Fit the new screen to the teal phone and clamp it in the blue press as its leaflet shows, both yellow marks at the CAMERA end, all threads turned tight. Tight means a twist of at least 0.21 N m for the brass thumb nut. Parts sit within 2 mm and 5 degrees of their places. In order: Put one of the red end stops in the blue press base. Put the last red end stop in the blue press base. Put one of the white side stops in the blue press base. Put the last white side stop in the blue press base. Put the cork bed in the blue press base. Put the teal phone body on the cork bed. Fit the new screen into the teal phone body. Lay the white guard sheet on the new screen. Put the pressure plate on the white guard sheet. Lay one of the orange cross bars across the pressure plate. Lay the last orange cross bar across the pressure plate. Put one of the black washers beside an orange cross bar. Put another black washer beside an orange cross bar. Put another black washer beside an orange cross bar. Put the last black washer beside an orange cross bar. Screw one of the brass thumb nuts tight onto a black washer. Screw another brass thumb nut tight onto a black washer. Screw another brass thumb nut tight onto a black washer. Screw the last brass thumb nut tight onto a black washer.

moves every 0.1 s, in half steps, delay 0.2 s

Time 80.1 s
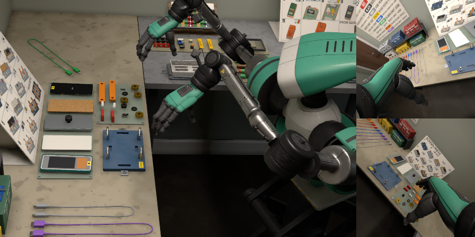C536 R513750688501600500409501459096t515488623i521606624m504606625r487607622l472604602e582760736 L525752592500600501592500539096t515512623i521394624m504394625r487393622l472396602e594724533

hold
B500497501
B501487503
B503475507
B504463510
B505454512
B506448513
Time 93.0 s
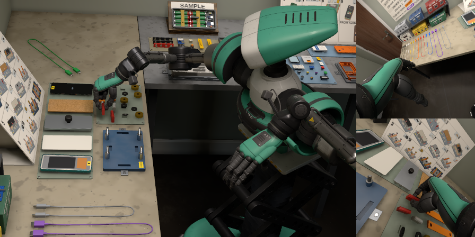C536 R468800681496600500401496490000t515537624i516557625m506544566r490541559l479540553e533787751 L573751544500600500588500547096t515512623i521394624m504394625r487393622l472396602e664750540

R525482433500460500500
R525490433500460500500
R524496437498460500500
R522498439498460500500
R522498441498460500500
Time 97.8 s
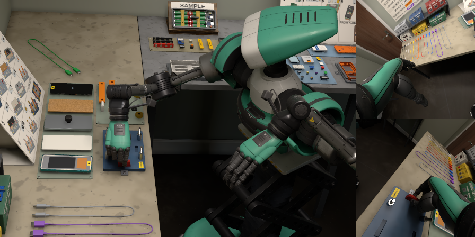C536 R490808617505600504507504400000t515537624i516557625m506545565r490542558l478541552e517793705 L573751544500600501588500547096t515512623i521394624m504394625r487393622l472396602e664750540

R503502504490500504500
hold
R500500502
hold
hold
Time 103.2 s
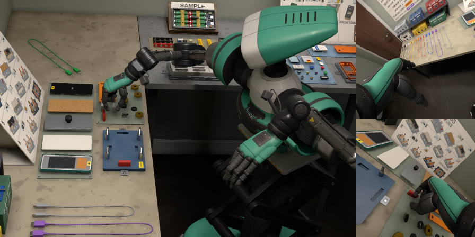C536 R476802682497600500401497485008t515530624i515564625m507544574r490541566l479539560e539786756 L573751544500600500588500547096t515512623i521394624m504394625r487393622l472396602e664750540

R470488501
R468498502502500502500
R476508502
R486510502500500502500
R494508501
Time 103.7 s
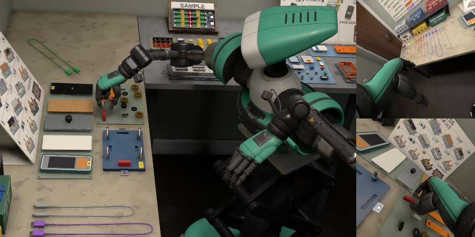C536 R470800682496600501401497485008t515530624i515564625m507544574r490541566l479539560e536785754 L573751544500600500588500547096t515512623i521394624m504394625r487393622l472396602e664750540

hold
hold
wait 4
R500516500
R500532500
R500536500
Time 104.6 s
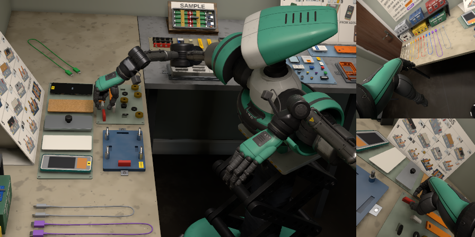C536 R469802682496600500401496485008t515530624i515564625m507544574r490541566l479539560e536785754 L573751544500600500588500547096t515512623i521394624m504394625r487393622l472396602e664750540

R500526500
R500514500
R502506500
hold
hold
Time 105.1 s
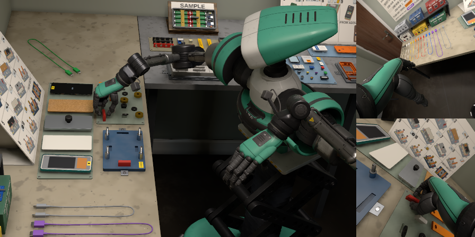C536 R468808682496600501401496485008t515530624i515564625m507544574r490541566l479539560e538787755 L573751544500600500588500547096t515512623i521394624m504394625r487393622l472396602e664750540

Rt500502500i500497500
Rt500504500i500495500
hold
Rt500503500i501495500
Rt500503500i501495500
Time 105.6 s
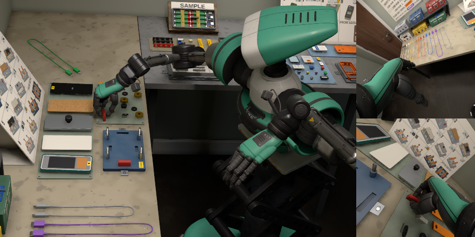C536 R469809682496600501401496485006t515532624i515561626m507544574r490541566l479539560e538787755 L573751544500600500588500547096t515512623i521394624m504394625r487393622l472396602e664750540

Rt500503500i501495500
Rt501500500i500498499
Rt501504499i501494498m500500499r500500499l500500499
Rt501507498i501493497m500500497r500500497l500500497
Rt500508498
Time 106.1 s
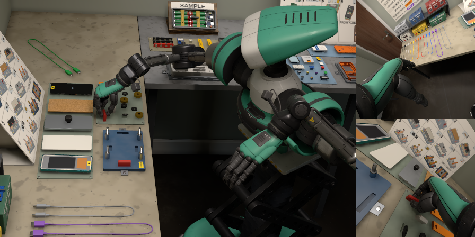C536 R469809682496600501401496485001t515534624i516557626m507544574r490541566l479539560e538787755 L573751544500600500588500547096t515512623i521394624m504394625r487393622l472396602e664750540

Rm500500497r500500497l501500497
Rm500500497r500500497l501501498
Rt501507498i501493498m500500497l501501498
R500494500m500500497r500500497l500500498
R500474500
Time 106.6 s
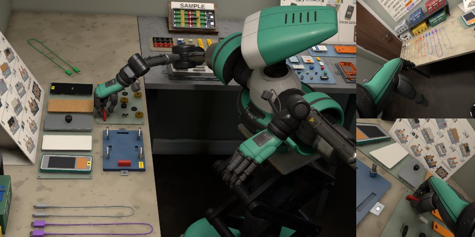C536 R469809682496600501401496485000t515535624i516556625m507544570r490540561l479540555e538787755 L573751544500600500588500547096t515512623i521394624m504394625r487393622l472396602e664750540

R500452498500498500500m500500497r500501498l500500498
R505448493500486500500
R512458486500474500500
R517474481500464500500m500500498r500501499l500501499
R518484477500462498500
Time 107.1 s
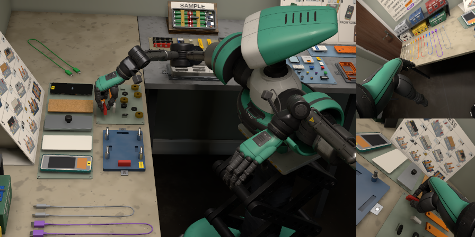C536 R469800681496600500402496478000t515535624i516556625m507544566r490541559l479540553e536785754 L573751543500600500588500547096t515512623i521394624m504394625r487393622l472396602e664750540

R518492477500462498500
R518494477500462500500
R519496478500462500500
R519498478498462498500
R517498479498460498500
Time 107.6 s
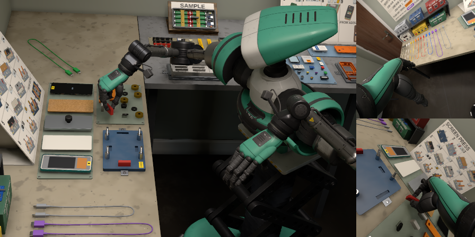C536 R474797675496600499415496447000t515535624i516556625m507544564r490542558l478541552e536784755 L573751544500600501588500547096t515512623i521394624m504394625r487393622l472396602e664750540

R517500479500460500500
R517500481500462500500
R517500481500462498500
R515500479498462498500
R515502479498462500500
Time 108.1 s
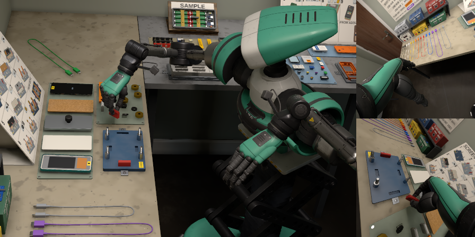C536 R479797670498600498439497421000t515535624i516556625m507544564r490542558l478541552e535784754 L573751544500600500588500547096t515512623i521394624m504394625r487393622l472396602e664750540

R517504479500462500500
R519504478500460498500
R516506477500460498500
R517512479500462500500
R517518479500462500500
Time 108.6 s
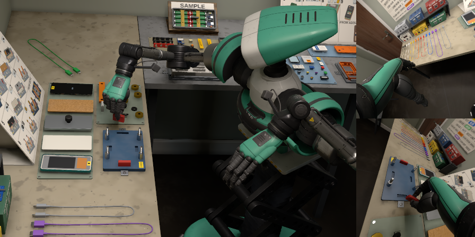C536 R483798664500600497470497405000t515535624i516556625m507544564r490542558l478541552e533786751 L573751544500600500588500547096t515512623i521394624m504394625r487393622l472396602e664750540

R515522481500462498500
R510524486500468498500
R507524493500474500500
R504518497500484500500
hold
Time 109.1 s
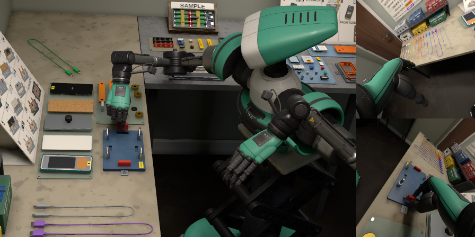C536 R486803660502600497501497400000t515535624i516556625m507544564r490542558l478541552e529790745 L573751543500600500588500547096t515512623i521394624m504394625r487393622l472396602e664750540

hold
hold
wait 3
R500500498508500499500
R501502496524496496500
R501504494529496493500
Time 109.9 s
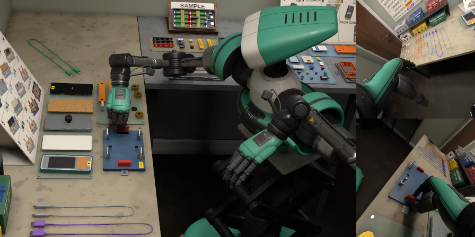C536 R487805659502600497506497400000t515535624i516556625m507544564r490542558l478541552e529790744 L573751544500600500588500547096t515512623i521394624m504394625r487393622l472396602e664750540

R499504494521498494500
R499506496512500498500
R500506498
hold
R497502496
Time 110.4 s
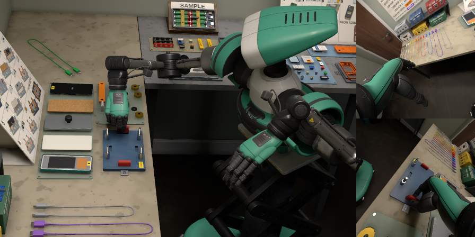C536 R487806659506599513508513401000t515535624i516556625m507544564r490542558l478541552e523789737 L573752543500600501588500547096t515512623i521394624m504394625r487393622l472396602e664750540

R497502496494500501500
R500502500489504504500
R501504506483506505500
R503506508481504505500
R503506508483502505500
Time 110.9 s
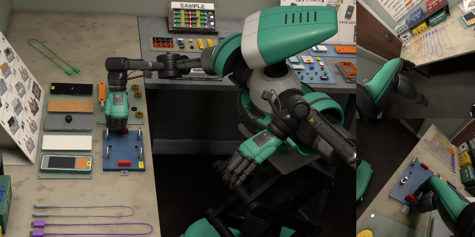C536 R486807658505599511507510401000t515535624i516556625m507544564r490542558l478541552e525789738 L573752543500600501588500547096t515512623i521394624m504394625r487393622l472396602e664750540

R503506506489502504500
R503504504492500503500
R500502502496500501500
hold
hold
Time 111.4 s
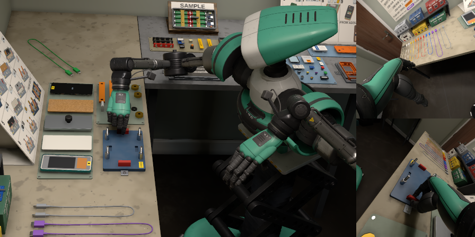C536 R487808659500600498505498400000t515535624i516556625m507544564r490542558l478541552e530791745 L573751544500600501588500547096t515512623i521394624m504394625r487393622l472396602e664750540

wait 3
R502500500
hold
hold
Ri501494498r500501499
hold
Rt501506498i501496499
Rt500502500i500498500r500499500
Rt500499500i500501500r500499501
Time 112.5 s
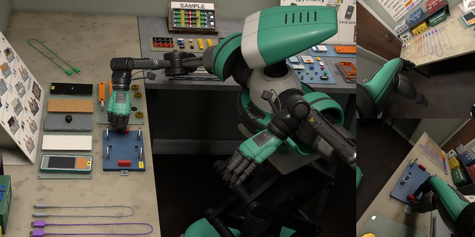C536 R487808659501600498505498400000t515535624i516556625m507544564r490543557l478541552e530791745 L573751544500600500588500547096t515512623i521394624m504394625r487393622l472396602e664750540

Rt500498500
Rt500498500i500502500
Rt500498500i499503500
R500500500t500496500i499506500m500500502r500500501l500500501
Rt500497500m500501504r500500502l501498503
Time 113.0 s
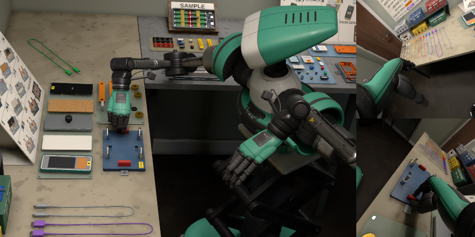C536 R487808659501600498505498400003t515533624i516557626m507544564r490542558l478541552e530791745 L573751544500600501588500547096t515512623i521394624m504394625r487393622l472396602e664750540

Rm500500504l501498505
Rm500497505r500497504
Rm499498504r500498504l500500503
Rm499499504l500500503
Rr500500502l500500502
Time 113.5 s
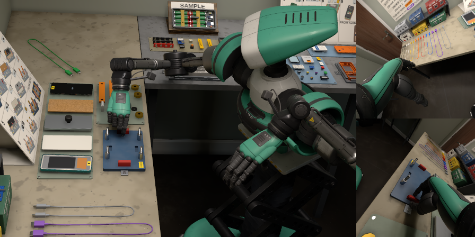C536 R487809659501600498505498400008t515530624i515563626m507543569r490541561l479539556e530791745 L573751544500600500588500547096t515512623i521394624m504394625r487393622l472396602e664750540

Rr500500502
Rm500501502
R500496500t500498500i499502500r500501501
R500478500t500492500i499508500r500501501
R499456504t500491500i500509500
R494438521
R487434543502502500500
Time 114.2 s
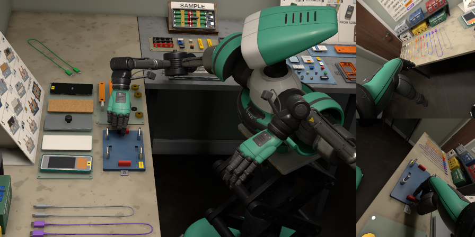C536 R487807659501600498505498400012t515527624i515566626m506543574r490540566l479539559e530790745 L573751544500600500588500547096t515512623i521394624m504394625r487393622l472396602e664750540

R479448567
R474470586502502500500
R474490594502502500500
R474500594504502499500
R476510585504502499500e525494526
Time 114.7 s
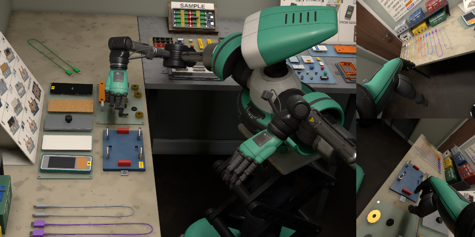C536 R483794672500600498504498400022t515521624i515573626m506543574r490540566l479539559e530784750 L573751543500600501588500547096t515512623i521394624m504394625r487393622l472396602e664750540

R478518573
R483528556502502500500
R489532541
R496532523
R497526509502500500500
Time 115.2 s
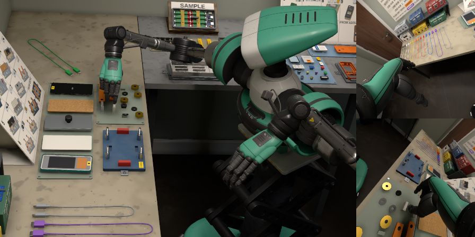C536 R477797692500600500502500400022t515521624i515573626m506543574r490540566l479539559e537782757 L573751544500600501588500547096t515512623i521394624m504394625r487393622l472396602e664750540

R498516502
R500506500502500500500
hold
hold
hold
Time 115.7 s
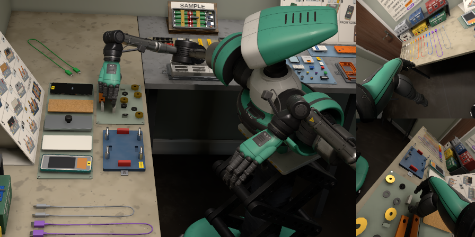C536 R476802695501600501502501400022t515521624i515573626m506543574r490540566l479539559e539784757 L573751544500600501588500547096t515512623i521394624m504394625r487393622l472396602e664750540

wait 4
R502514500
R504528497498498500500
R504532497
R502526500
R500516500
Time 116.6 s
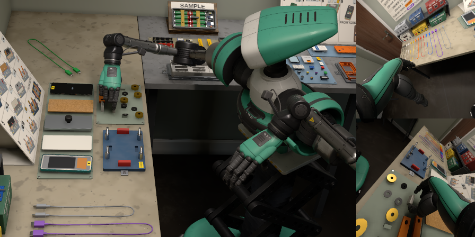C536 R477806695501600500503500400022t515521624i515573626m506543574r490540566l479539559e539785757 L573751544500600501588500547096t515512623i521394624m504394625r487393622l472396602e664750540

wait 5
R500498500
hold
hold
hold
Rt501506500i500494500
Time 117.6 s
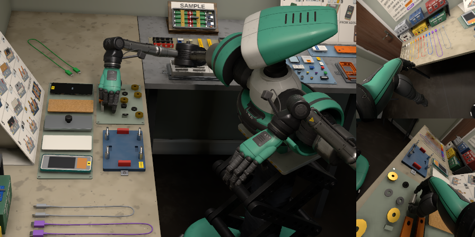C536 R477808695500600500503500400022t515521624i515573626m506543574r490540566l479539559e540787757 L573751544500600500588500547096t515512623i521394624m504394625r487393622l472396602e664750540

hold
Rt500505500i499493500
Rt500504500i500494499
Rt500503499
Rt501510498i502489497m500500498r500500498l500500499
Rt501517495i502484495m500500497r500500497l501500497
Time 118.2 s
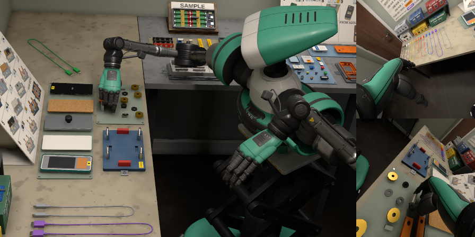C536 R477808695500600500503500400015t515525625i515567626m506543574r490540566l479539559e540787757 L573751544500600500588500547096t515512623i521394624m504394625r487393622l472396602e664750540

Rt501518495i502483495m500500497
Rt501518495i502483495m500500497r500500497l501501497
Rm500500497r500500497
Rm500500497l500500498
Rm500500497r499500497l500500498
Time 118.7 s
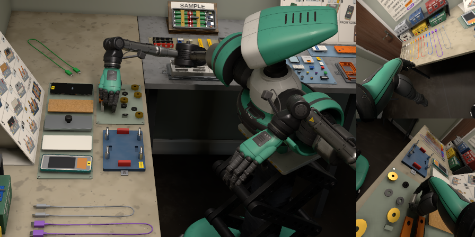C536 R477808695500600500503500400013t515527624i515566625m506543570r491540562l479540556e540787757 L573751544500600500588500547096t515512623i521394624m504394625r487393622l472396602e664750540

hold
R500486500m500500497r500501497l500501498
R500462500
R501438492m500500497r500501498l500501498
R499424474500498500500
R501428445
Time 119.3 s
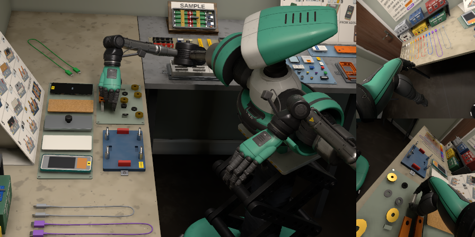C536 R477805695501600500503500400013t515527624i515566625m506543565r490541558l479541552e540786757 L573751544500600500588500547096t515512623i521394624m504394625r487393622l472396602e664750540

R502450416500496500500m500501499r500501499l500501499
R503472398500496500500
R501486392500496500500
R503494390500496500500
R503498390498496500500
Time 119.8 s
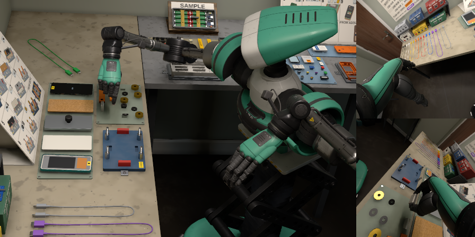C536 R477791679501600501505501400013t515527624i515566625m506544563r490542556l478542551e528781750 L573751544500600500588500547096t515512623i521394624m504394625r487393622l472396602e664750540

R503502390498496502500
R503506392498496502500
R503516400
R503528412498498500500
R503542435498498500500
